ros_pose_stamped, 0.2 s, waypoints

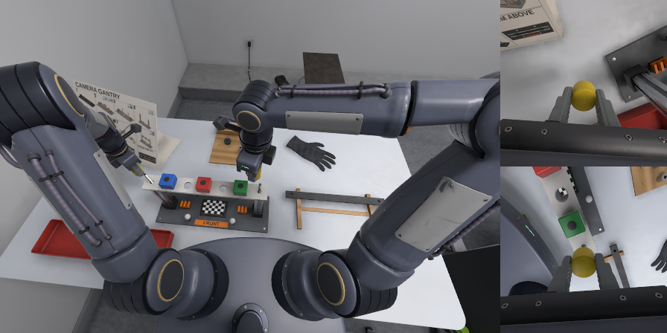R 316 -12 323, 0 -1 -100, 93 -38 0, 32. L 422 420 155, 0 0 -100, -61 -79 0, 32. Base. Head 0 58. Camera 42 1 787, 53 0 -85, 0 -100 0
right_pose: {position: {x: 0.3158, y: -0.0116, z: 0.3230}, orientation: {x: 0.830, y: 0.557, z: -0.002, w: 0.004}}
right_gripper: {position: 0.0321}
left_pose: {position: {x: 0.4217, y: 0.4199, z: 0.1552}, orientation: {x: 0.947, y: -0.320, z: -0.001, w: 0.002}}
left_gripper: {position: 0.0321}
base: {forward: 0.0000, left: 0.0000, turn_left: 0.000}
head: {pan: 0.002, tilt: 1.011}

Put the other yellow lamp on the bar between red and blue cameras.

right_pose: {position: {x: 0.3179, y: 0.0406, z: 0.3151}, orientation: {x: 0.830, y: 0.557, z: 0.001, w: 0.002}}
right_gripper: {position: 0.0201}
left_gripper: {position: 0.0201}
base: {forward: -0.0001, left: -0.0001, turn_left: 0.001}
head: {pan: 0.002, tilt: 1.009}
